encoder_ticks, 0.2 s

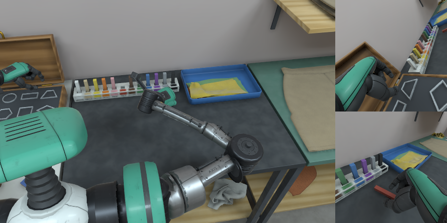R joints 92 74 -67 128 39 -91 122, 587 -315 858, 50 14 -86, 42 -90 10, 14, tips 15 27 124, 15 67 125, 7 43 74, -10 41 66, -21 39 60. L joints 130 54 -106 88 133 -30 -36, 695 143 927, 31 -36 -88, -57 67 -47, 12, tips 15 -28 125, 16 -67 126, 6 -43 74, -10 -40 66, -22 -39 59. Torso joints 92. Base. Camera -183 -200 1593, 69 -13 -72, -18 -98 1
3096,2892,1290,3500,2486,1007,3436,14,15,27,124,15,67,125,7,43,74,-10,41,66,-21,39,60,3522,2668,845,3051,3561,1704,1641,12,15,-28,125,16,-67,126,6,-43,74,-10,-40,66,-22,-39,59,92,0,0,2048

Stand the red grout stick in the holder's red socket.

3087,2900,1297,3491,2501,1000,3475,14,15,26,124,15,68,125,6,43,74,-10,41,66,-21,39,60,3522,2668,844,3051,3561,1704,1641,12,15,-27,125,16,-67,126,6,-43,74,-10,-40,65,-21,-39,59,92,0,0,2048
